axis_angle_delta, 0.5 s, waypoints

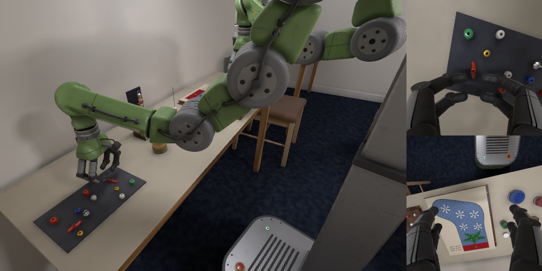R 451 -247 206, 0 0 -100, 0 100 0, 126, tips 18 -74 147, 18 74 147, -18 74 147, -18 -74 147. L 499 423 34, 0 0 -100, -43 90 0, 21, tips 18 18 131, 18 -19 130, -18 -19 131, -18 19 131. Base. Camera -62 567 495, 57 -61 -55, -74 -67 -2

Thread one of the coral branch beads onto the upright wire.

right position: 0.0 0.0 0.0
left position: 0.0 -0.2 -3.3; rotation: 0.29 -0.12 -0.95 0.1; thumb: 0.0 0.0 0.0; index: 0.0 0.0 0.0; middle: 0.0 0.0 0.0; ring: 0.0 0.0 0.0
